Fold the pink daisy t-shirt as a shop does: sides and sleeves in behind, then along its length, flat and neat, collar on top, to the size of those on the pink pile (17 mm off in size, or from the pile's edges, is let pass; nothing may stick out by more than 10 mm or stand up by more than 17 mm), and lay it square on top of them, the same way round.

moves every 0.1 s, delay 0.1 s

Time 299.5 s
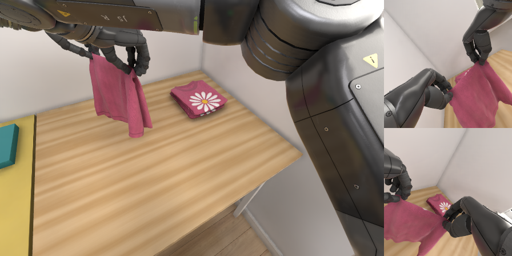C547 R464548343500598522556482581000t517541623i521557626m504557626r487550621l473552609e528509297 L434548361536591518427540444000t516456622i521442625m504446624r488449621l473447609e390548272

R507496516506487497500e516508511 L500496500504488496500
R506498516506487497500e517509511 L500497500504488497500
R506497516506487497500 L500497500504488497500
R506498516506488498500 L501498500504488497500
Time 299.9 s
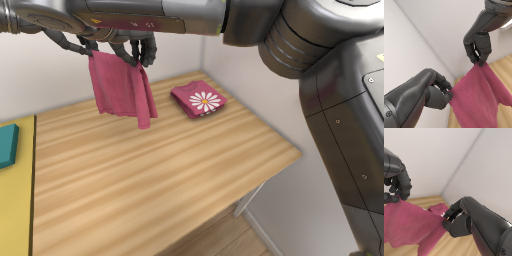C547 R466547351500595531539472588000t517542623i521557626m504556626r487550621l473552609e535511301 L433547362537588529441547435000t516456622i521442625m504446624r488449621l473447609e385550266

R506497516505488498500 L502497500503487498500
R505498516505487499500 L502497501503487498500
R505498516505487499500 L502497501503487499500
R504498515505488499500 L502498500503488499500
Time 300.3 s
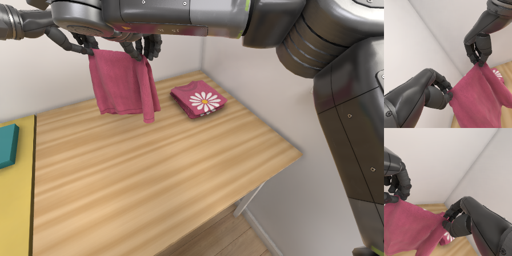C547 R468546358497593537523465591000t517542623i521557626m504556626r487550621l473552609e542511303 L433547363534585539454551428000t515456622i521442625m504446624r488449621l473447609e381551262

R504498515505489500500 L502498499503488499500
R503498514504489500500 L503498499503489499500
R503499514504489500500 L503498499503489499500
R502499513504489500500 L504499500503490499500e498495497
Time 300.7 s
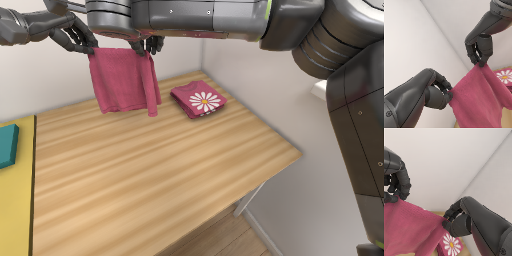C547 R468546364492590542509459591000t517542623i521557626m504556625r487550621l473552609e549513305 L433546364528583548467555423000t515456622i521442625m504446624r488449621l473447609e379550259

R502499512504490500500 L503499500502490499500
R502498511503491500500 L503499500502491500500
R502499510503492501500 L503498499502491500500
R502499506502494501500 L503499499
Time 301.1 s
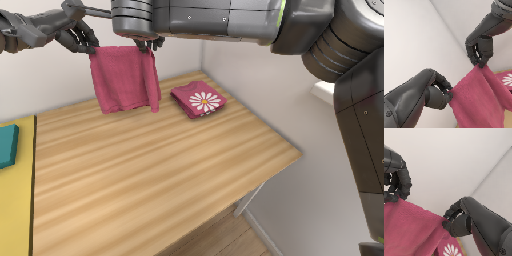C547 R468546369486589544496455589000t517542623i521557626m504556625r487550621l473552609e554515306 L434546364522581554478558422000t515456622i521442625m504446624r488449621l473447609e378549257

hold
hold
hold
hold
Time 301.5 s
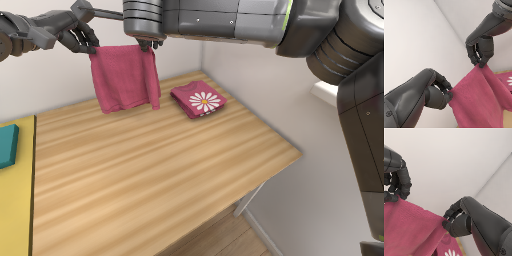C547 R468546371483588545492453588000t517542623i521557626m504556625r487550621l473552609e556516307 L434546364520581556482559421000t515456622i521442625m504446624r488449621l473447609e378549258

hold
hold
hold
hold
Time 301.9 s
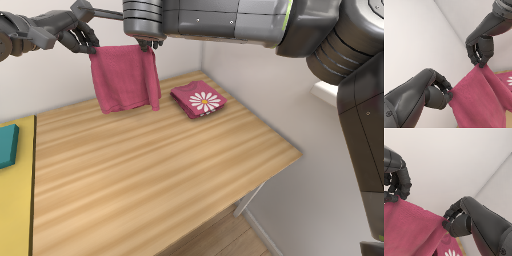C547 R468546371483588545492453588000t517542623i521557626m504556625r487550621l473552609e556516307 L434546364520581556481559421000t515456622i521442625m504446624r488449621l473447609e378549258

hold
hold
hold
hold
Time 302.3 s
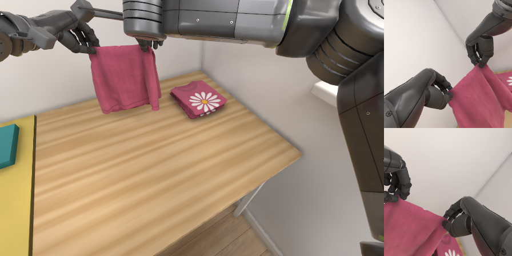C547 R468546371483588545492453588000t517542623i521557626m504556625r487550621l473552609e556516307 L434546364520581556481559421000t515456622i521442625m504446624r488449621l473447609e378549258

hold
hold
hold
hold
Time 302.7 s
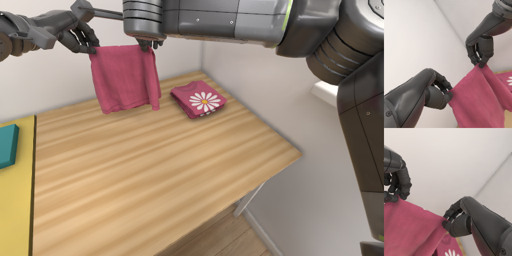C547 R468546371483588545492453588000t517542623i521557626m504556625r487550621l473552609e556516307 L434546364520581556481559421000t515456622i521442625m504446624r488449621l473447609e378549258

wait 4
R503498502500499499500 L503498500501499500500
R505498504500498498500 L505498502501498500500
R507498506500496498500 L507498503501498500500
R507499506501495498500 L508498504501498501500
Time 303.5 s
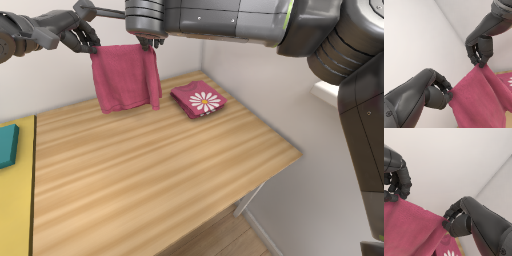C547 R469546372484588545489453588000t518542623i521557626m504556625r487550621l473552609e556516307 L435546365519580556483559421000t515456622i521442625m504446624r488449621l473447609e379549258

R508499507501495498500 L508498504501498501500
R508498507501495497500 L509498504501497501500
R509498509501494496500 L509498505501497501500
R509498510501493496500 L510498505502497500500
